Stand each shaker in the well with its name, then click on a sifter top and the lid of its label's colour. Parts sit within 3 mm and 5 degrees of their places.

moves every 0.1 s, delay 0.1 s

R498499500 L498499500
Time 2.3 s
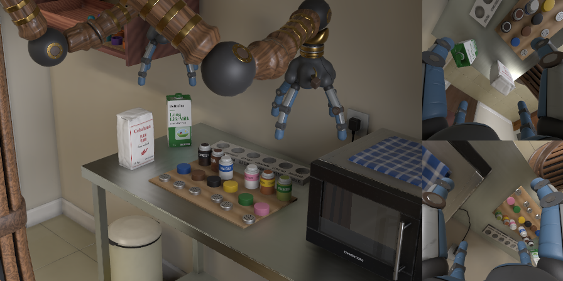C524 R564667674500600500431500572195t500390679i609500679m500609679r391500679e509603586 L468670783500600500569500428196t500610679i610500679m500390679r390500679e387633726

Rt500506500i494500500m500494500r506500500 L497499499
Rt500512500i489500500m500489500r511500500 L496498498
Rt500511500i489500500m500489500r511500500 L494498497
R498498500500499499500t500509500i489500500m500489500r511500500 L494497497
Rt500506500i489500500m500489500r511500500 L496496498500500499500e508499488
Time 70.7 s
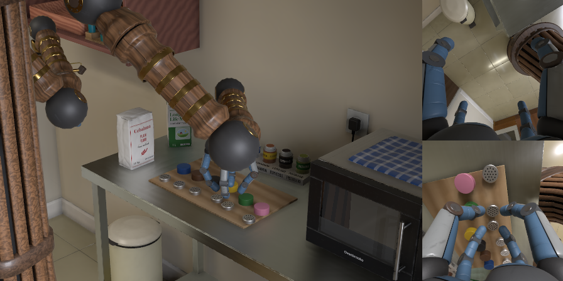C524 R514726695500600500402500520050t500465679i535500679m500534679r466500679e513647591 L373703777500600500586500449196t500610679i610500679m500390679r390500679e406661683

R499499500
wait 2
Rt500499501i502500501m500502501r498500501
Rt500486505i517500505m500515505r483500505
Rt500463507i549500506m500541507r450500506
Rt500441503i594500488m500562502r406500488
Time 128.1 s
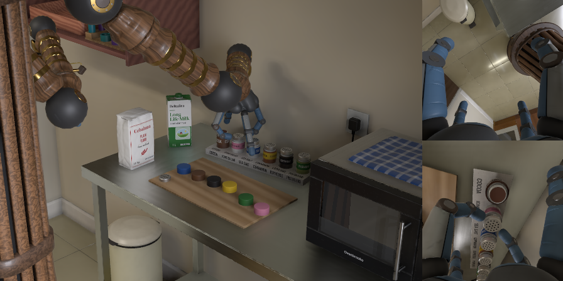C524 R524727787501600502596499527045t500468663i635500666m500532663r361500663e507649682 L373703777500600500586500449196t500610679i610500679m500390679r390500679e406661682

R498498500i508500494r496500496
hold
Ri502500498r495500496
hold
Rr495500496
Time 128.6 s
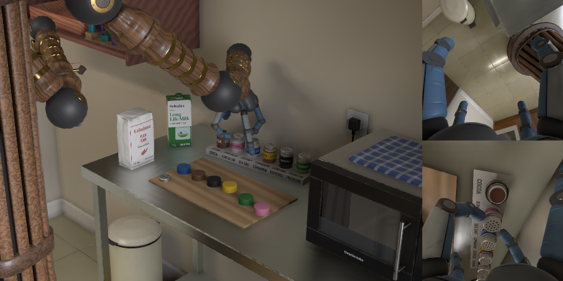C524 R524727787501600502596499527046t500467663i645500658m500533663r358500662e507649682 L373703777500600500586500449196t500610679i610500679m500390679r390500679e406661682

R498498499r496500496
R497491498r498500498
R493485495
R483484486500501500500e502506487
R472488477500502500500e499513479
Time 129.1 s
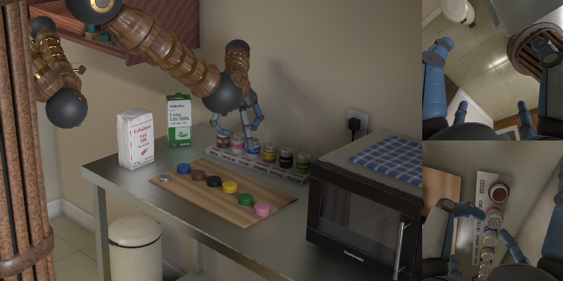C524 R522723785501600502596499527046t500467663i646500657m500533663r354500658e508650681 L373704777500600500586500449196t500610679i610500679m500390679r390500679e406661682

R465495472500505500500e492520476
R462501470499508500500e486524476
R460506470499510501500
R461508470499511501500
R461510470498512501500
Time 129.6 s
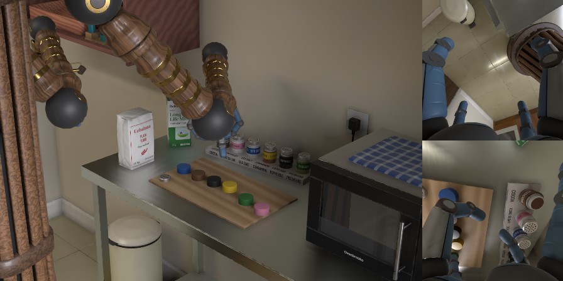C524 R503722770501600503599499513046t500467663i646500657m500533663r354500658e502662666 L373703777500600500586500449196t500610679i610500679m500390679r390500679e406661682

R461510470498512500500e473524478
R461510469499512500500e471523477
R462510469499512501500e466523477
R461511469498510501500e462522478
R462511470498509500500e459520478
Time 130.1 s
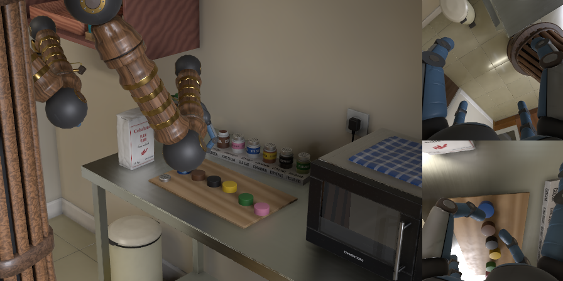C524 R483728753500600502600500490046t500467663i646500657m500533663r354500658e484677651 L373703777500600500586500449196t500610679i610500679m500390679r390500679e406661683

R466511474499506500500e461516480
R471510477499503500500e473510482
R477509482499502500500e494503486
R484509487e505499490
R491508491498500500500
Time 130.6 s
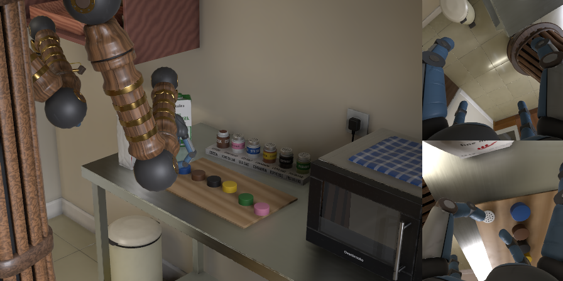C524 R467733741500600502598500481046t500467663i646500657m500533663r354500658e468685639 L373703777500600500586500449196t500610679i610500679m500390679r390500679e406661683

hold
hold
R498501499
R499508499
R500514498
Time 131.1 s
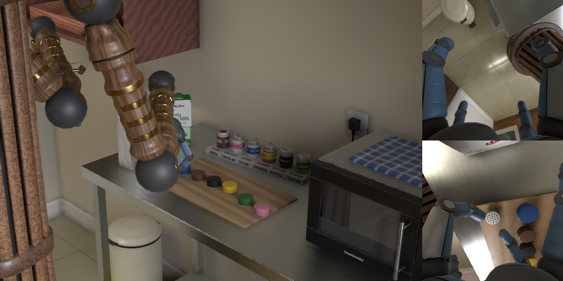C524 R466735739500600500598500482046t500467663i646500657m500533663r354500658e469684637 L373703777500600500586500449196t500610679i610500679m500390679r390500679e406661683

R500514498
R499512499
R499508500
R499503500
hold
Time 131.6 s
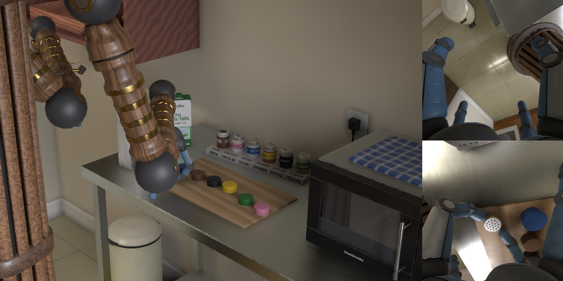C524 R466742739500600500598500482046t500467663i646500657m500533663r354500658e468685636 L373703777500600500586500449196t500610679i610500679m500390679r390500679e406661683

R499500499
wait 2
Rt500501500m500497500
R499500500t500507500m500491500
Rt500510500m500488500
Rt500506500m500495500
Rt500500499m500499499
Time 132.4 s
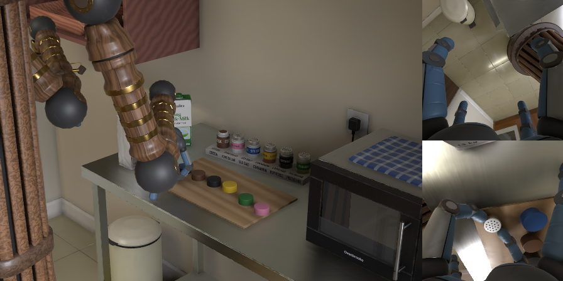C524 R466742739500600500598500482034t500473663i646500657m500527663r354500658e468685636 L373703777500600500586500449196t500610679i610500679m500390679r390500679e406661683

Rt500502498i497500503m500496497r503500503
Rt500503497i494500505m500495496r507500506
Ri492500506r507500506
Ri492500506r508500506
Rt500503499i492500506r508500506
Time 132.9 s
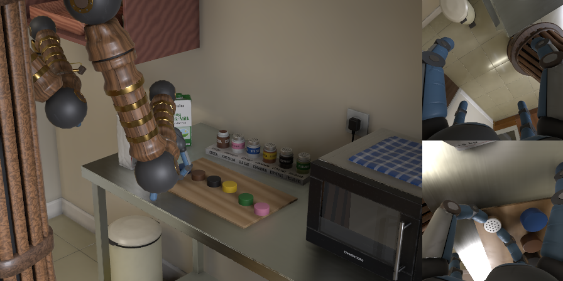C524 R466742739500600500598500482033t500473662i641500662m500526662r359500662e468685636 L373704777500600500586500449196t500610679i610500679m500390679r390500679e406661683

R499499499i492500505r508500506
R499495499i492500505r508500505
R499490499i492500505r507500504
R500486501
R503482503t500503498i495500503m500496498r506500503
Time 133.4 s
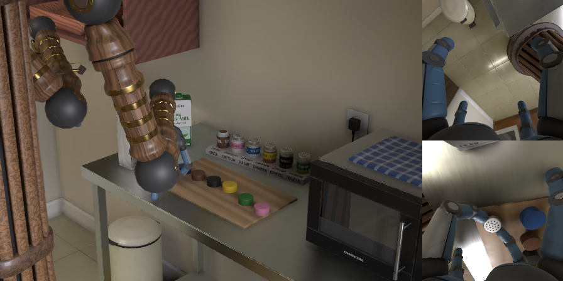C524 R466741739500600500598500482033t500473663i630500669m500526662r370500670e468685636 L373703777500600500586500449196t500610679i610500679m500390679r390500679e406661683

R512478509i495500503r506500503e507497513
R521476514500499500500i495500503e518493519
R529480520500497500500e530488523
R535485525500496500500e538483526
R537488529501495500500e540479527
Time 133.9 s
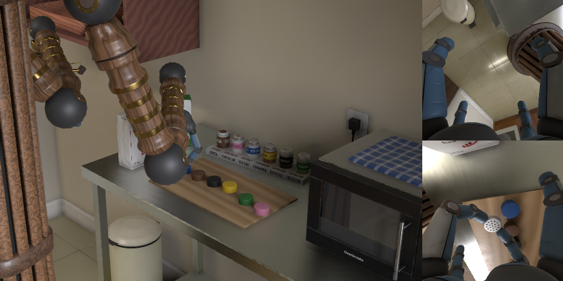C524 R475729745500600499599500484033t500474663i622500674m500526662r378500674e476682644 L373704777500600500586500449196t500610679i610500679m500390679r390500679e406661683

R536490531501494500500e537477527
R534491532501494499500e534476529
R532491534501494499500e530475531
R529491537501494500500e526473534
R526491539501494500500e522471536
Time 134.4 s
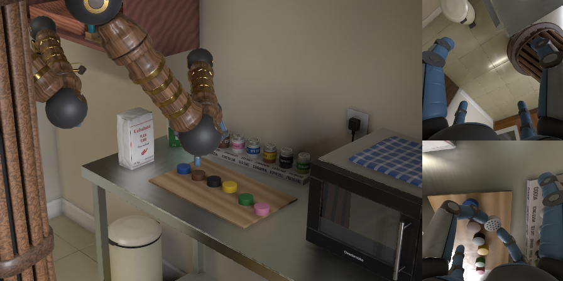C524 R495724764500600499600500495032t500474662i621500674m500525662r378500674e496669661 L373703777500600500586500449196t500610679i610500679m500390679r390500679e406661682

R523492541502494500500e517471538
R521492542502495500500e512471539
R519493540501496499500e507471540
R517496536501497499500e503473537
R512500527
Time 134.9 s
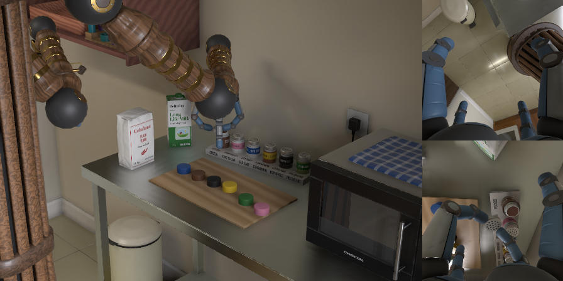C524 R508720787499600499600501505032t500474662i621500674m500525662r378500674e504652683 L373703777500600500586500449196t500610679i610500679m500390679r390500679e406661682

R508503516
R505503506
hold
hold
hold
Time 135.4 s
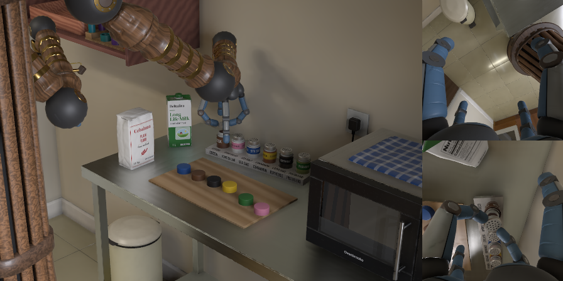C524 R512720796500600500600500506032t500474662i621500674m500525662r378500674e503646692 L373703777500600500586500449196t500610679i610500679m500390679r390500679e406661682

R498506499501500495500
R498512500502500491500
R497512500502500494500
R498508499
R499506499
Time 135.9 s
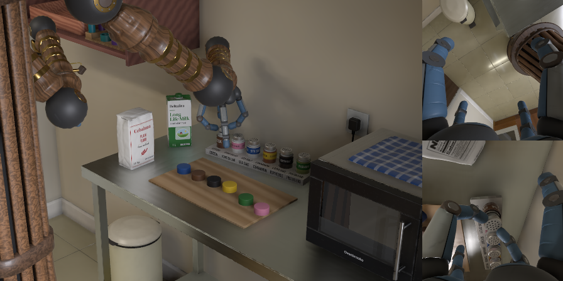C524 R512725796508600502600492506032t500474662i621500674m500525662r378500674e502649690 L373703777500600500586500449196t500610679i610500679m500390679r390500679e406661682

R499505499
R499502499
hold
hold
R499499499t500501499m500498499
Rt500499500m500499500
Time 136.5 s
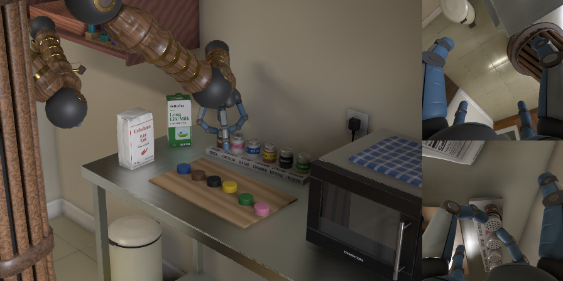C524 R512727796508600503600492506032t500474662i621500674m500525662r378500674e501649690 L373703777500600500586500449196t500610679i610500679m500390679r390500679e406661682

Rm500501500
Rt500498500m500502500
Rt500498500m500503500
Rt500497500m500504500
Rt500495500i510500494m500505500r490500494
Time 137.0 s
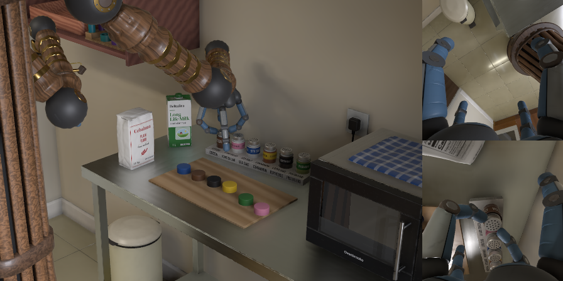C524 R512727796508600502600492506036t500472662i621500674m500527662r378500674e501650690 L373703777500600500586500449196t500610679i610500679m500390679r390500679e406661682

Ri516500491m500505501r483500490
Ri516500490r481500488
Rt500499501i515500489r487500490
R499498500i507500494r492500493
R498497500i505500496r495500495
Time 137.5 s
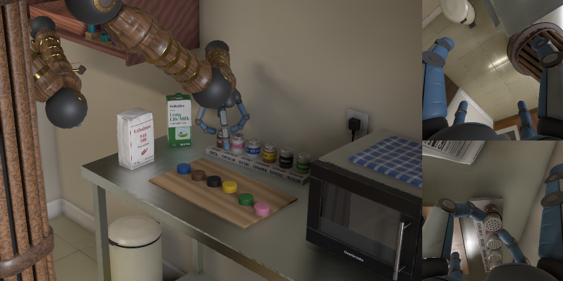C524 R512727796508600502600492506046t500467663i637500665m500532663r359500662e501650690 L373703777500600500586500449196t500610679i610500679m500390679r390500679e406661682

Rr496500497
Ri505500496r498500498
Ri505500496
Ri505500496
R499498499i503500497
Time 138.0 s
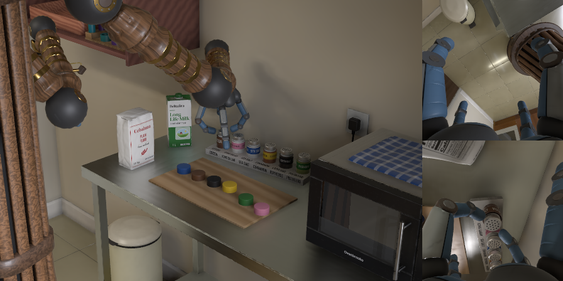C524 R512726796508600503600492506046t500467663i643500661m500532663r355500658e501649690 L373703777500600500586500449196t500610679i610500679m500390679r390500679e406661682

R499493499
R499487499499500502500r499500500
R500480500499501504500e507489507
R500475500499501505500
R500478499498501504500
